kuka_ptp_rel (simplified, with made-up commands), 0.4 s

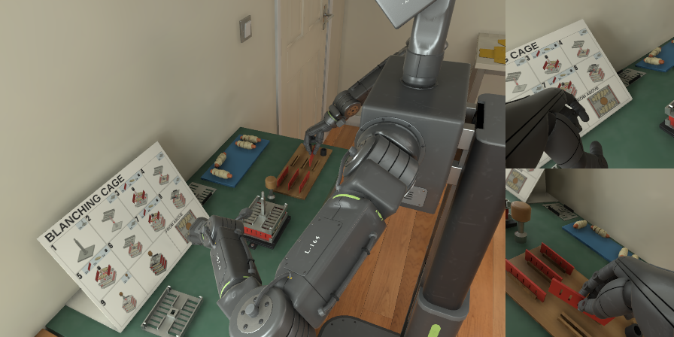R joints 91 93 -135 120 42 -15 51, 360 -337 84, -4 25 -97, 99 15 0, 0, tips 13 35 105, 20 47 106, 6 47 105, -8 34 53, -18 33 47. L joints 29 71 -59 123 34 -32 62, 447 202 132, 7 -36 -93, -97 18 -14, 19, tips 14 -18 91, 14 -61 92, 5 -37 62, -8 -34 55, -18 -33 50. Torso joints 849. Base. Camera 15 759 855, 38 -71 -59, -90 -44 -5

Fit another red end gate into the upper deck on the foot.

R: PTP_REL {A1 -0.94, A2 -11.65, A3 9.89, A4 3.01, A5 27.87, A6 -9.87, A7 -32.67}
R: SET_ring({ring_x 0.1, ring_y -0.1, ring_z -1.3})
R: SET_little({little_x -0.5, little_y 1.1, little_z -1.3})
L: PTP_REL {A1 0.14, A2 0.19, A3 0.07, A4 0.29, A5 0.18, A6 -0.17, A7 0.03}
SET_torso({t1 -1.7})
